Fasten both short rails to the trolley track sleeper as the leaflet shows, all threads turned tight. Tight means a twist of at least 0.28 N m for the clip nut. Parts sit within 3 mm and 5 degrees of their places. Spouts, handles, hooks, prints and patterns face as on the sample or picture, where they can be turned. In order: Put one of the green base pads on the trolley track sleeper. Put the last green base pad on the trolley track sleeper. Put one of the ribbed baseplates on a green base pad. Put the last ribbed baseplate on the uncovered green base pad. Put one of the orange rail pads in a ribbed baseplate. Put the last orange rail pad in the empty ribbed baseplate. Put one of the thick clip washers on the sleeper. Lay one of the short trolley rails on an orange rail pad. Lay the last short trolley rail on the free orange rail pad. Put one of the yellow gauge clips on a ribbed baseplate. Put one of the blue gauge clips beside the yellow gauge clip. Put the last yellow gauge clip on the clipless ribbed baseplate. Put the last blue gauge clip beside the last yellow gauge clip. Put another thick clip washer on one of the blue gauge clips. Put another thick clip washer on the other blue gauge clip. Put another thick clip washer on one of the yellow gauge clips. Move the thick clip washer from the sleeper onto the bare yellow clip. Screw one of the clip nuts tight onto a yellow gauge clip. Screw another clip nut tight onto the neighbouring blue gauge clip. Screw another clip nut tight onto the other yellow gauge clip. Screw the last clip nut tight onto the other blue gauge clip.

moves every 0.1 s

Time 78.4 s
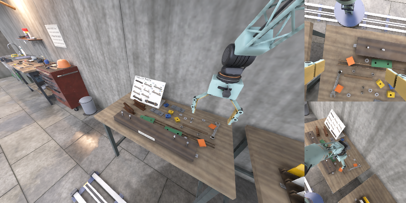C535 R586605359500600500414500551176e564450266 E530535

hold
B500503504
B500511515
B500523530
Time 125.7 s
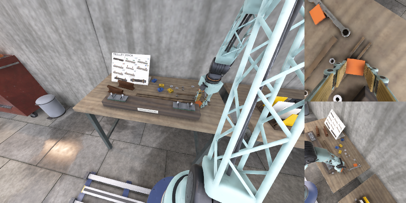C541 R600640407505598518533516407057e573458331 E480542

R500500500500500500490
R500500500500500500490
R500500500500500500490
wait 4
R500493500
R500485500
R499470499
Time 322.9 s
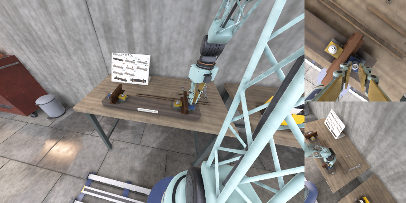C541 R571614383500600500594500535023e554445302 E480542

R500500500500459500500
R500500500500459500500
R500500500500459500500
R500500500500459500500
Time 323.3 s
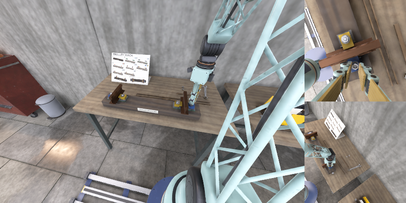C541 R571614383500600500558500582023e554445302 E480542

R500500500500459500500
R500500500500459500500
R500500500500459500500
R500500500500459500500
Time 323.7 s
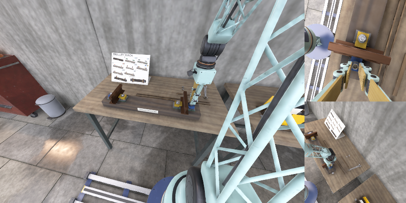C541 R571614383500600500501500600023e554445302 E480542

R500500500500459500500
R500500500500459500500
R500500500500459500500
R500500500500459500500
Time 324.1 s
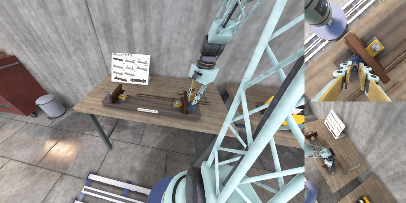C541 R571614383500600500444499583023e554445302 E480542

R500500500500459500500
R500500500500458499500
R500500500500458499500
R500500500500459500500
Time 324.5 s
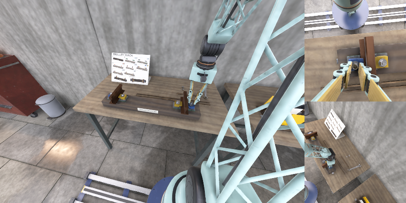C541 R571614383500600500409500542023e554445302 E480542

R500500500500459500500
R500500500500459500500
R500500500500459500500
R501500500500459500500
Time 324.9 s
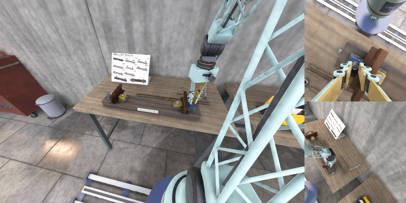C541 R571614383500600500403500476023e554445302 E480542

R500500500500459500500
R500500500500459500500
R500501500500459500500
R500500500500459500500
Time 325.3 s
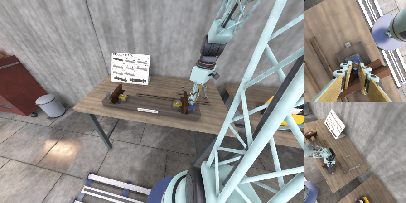C541 R571614383500600500434500425023e554445302 E480542

R500500500500459499500
R500500500500459499500
R500500500500459500500
R500500500500459500500
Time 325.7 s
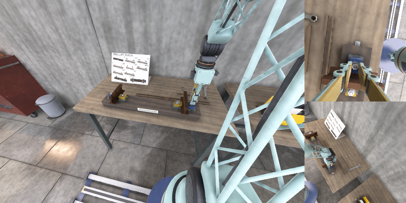C541 R571614383500600500488500401023e554445302 E480542

R500501500500459500500
R500502500500464500500
R500503500500471500500
R500503500500480500500
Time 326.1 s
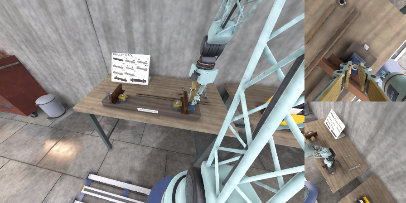C541 R571614383500600500540500408023e554445303 E480542

R500502500500488500485
R500501500500495500500
R500501500500498500500
hold
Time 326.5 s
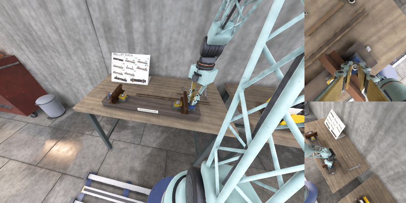C541 R571615383500600500550500414018e554445303 E480542

R500500500
R500500500500510500500
R500500500500525500500
R500500500500536500500
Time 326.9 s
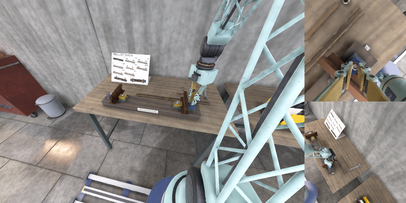C541 R571615383500600500536500407018e554445303 E480542

R500500500500540500500
R500500500500541500500
R500500500500542500500
R500500500500542500500
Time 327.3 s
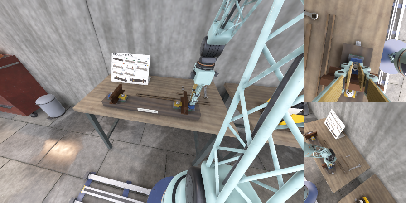C541 R571615383500600500477500403018e554445303 E480542

R500500500500542500500
R500500500500541500500
R500500500500541500500
R500500500500541500500
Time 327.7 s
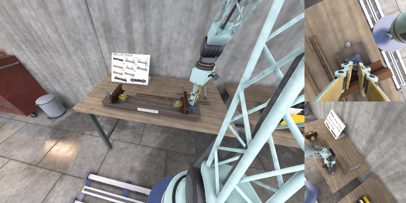C541 R571615383500600500425500434018e554445303 E480542

R500500500500541500500
R500500500500542500500
R500500500500542500500
R500500500500541500500
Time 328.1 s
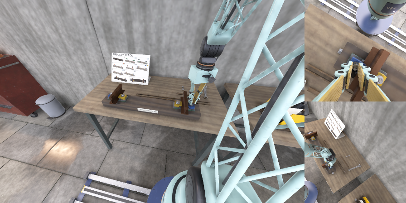C541 R571615383500600500401500489018e554445303 E480542

R500500500500541500500
R500500500500541500500
R500500500500542500500
R500500500500542500500
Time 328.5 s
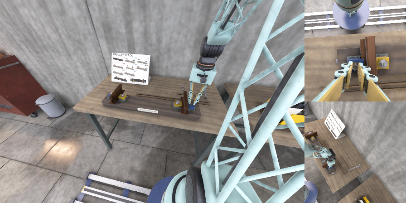C541 R571615383500600500412500548018e554445303 E480542

R500500500500541500500
R500500500500541500500
R500500500500542500500
R500500500500542500500
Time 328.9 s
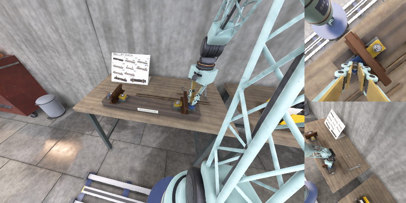C541 R571615383500600500455500590018e554445303 E480542

R500500500500541500500
R500500500500541500500
R500500500500541500500
R500500500500541500500
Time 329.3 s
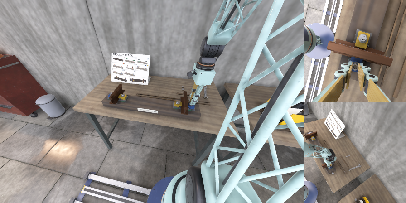C541 R571615383500600500514500599018e554445303 E480542

R500500500500542500500
R500500500500542500500
R500500500500541500500
R500500500500541500500
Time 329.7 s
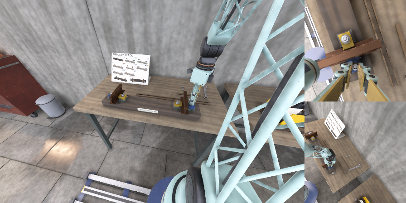C541 R571615383500600500569500573018e554445303 E480542

R500500500500542500500
R500500500500542500500
R500500500500537500500
R500500500500529500500
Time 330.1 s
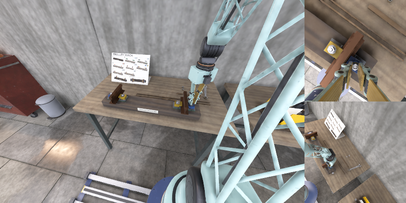C541 R571615383500600500598500522018e554445303 E480542

R500500500500520500500
R500500500500513500510
R500500500500507500505
hold
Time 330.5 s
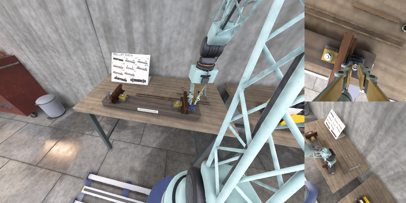C541 R571615383500600500600500500019e554445303 E480542

hold
hold
hold
R500497500500485500500
R500495500500470500500
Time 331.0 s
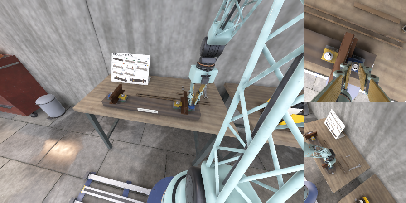C542 R571615383500600500600500508023e554445303 E480542

R500496500500462500500
R500499500500460500500
R500500500500459500500
R500500500500459500500
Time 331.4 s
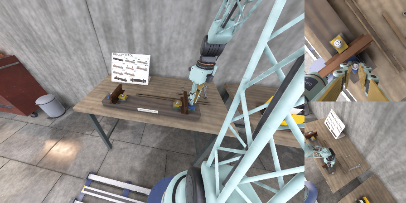C541 R571614383500600500579500561023e554445302 E480542

R500500501500459500500
R500500500500459500500
R500500500500459500500
R500500500500459500500
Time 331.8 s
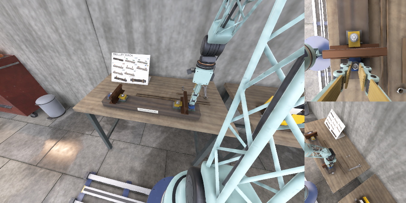C541 R571614383500600500531500595023e554445302 E480542

R500500500500459500500
R500500500500459500500
R500500500500459500500
R500500500500459500500
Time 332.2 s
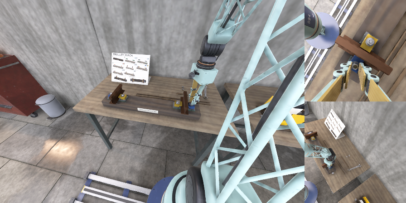C541 R571614383500600500471500596023e554445302 E480542

R500500500500458500500
R500500500500458500500
R500500500500459500500
R500500500500459500500
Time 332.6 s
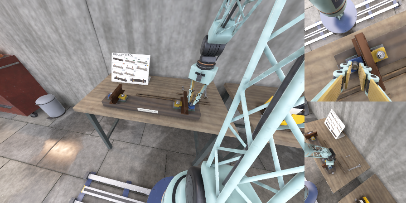C541 R571614383500600500421500562023e554445302 E480542

R500500500500459500500
R500500500500459500500
R500500500500459500500
R500500500500459500500
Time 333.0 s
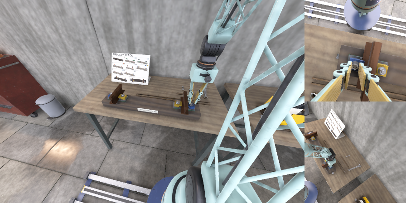C541 R571614383500600500400500506023e554445302 E480542

R500500500500459500500
R500500500500459500500
R500500500500459500500
R500500500500459500500
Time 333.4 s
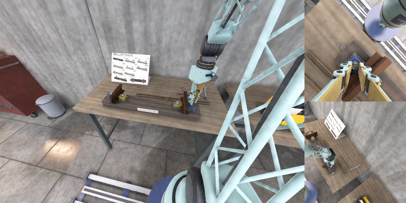C541 R571614383500600500415499448023e554445302 E480542

R500500500500459500500
R500500500500459500500
R500500500501459500500
R500500500501459500500
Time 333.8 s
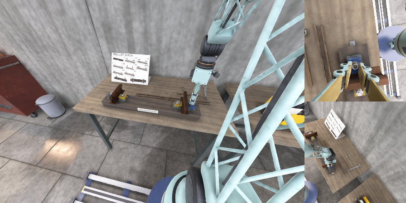C541 R571614383500600500459500409023e554445302 E480542

R500500500500459500500
R500501500500458500500
R500501500500458500500
R500502500500464500500
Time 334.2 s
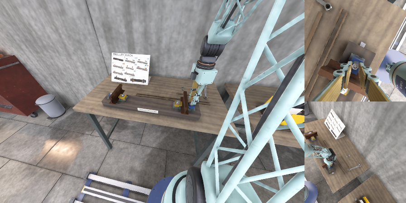C541 R571614383500600500519500402023e554445303 E480542

R500503500500472500500
R500503500500481500500
R500502500500488500485
R500501500500494500500
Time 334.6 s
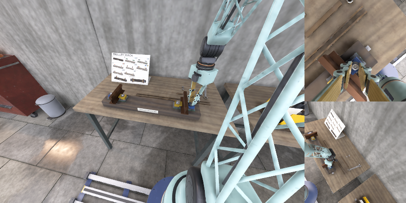C541 R571615383500600500549500413023e554445303 E480542

hold
R500500500
hold
hold
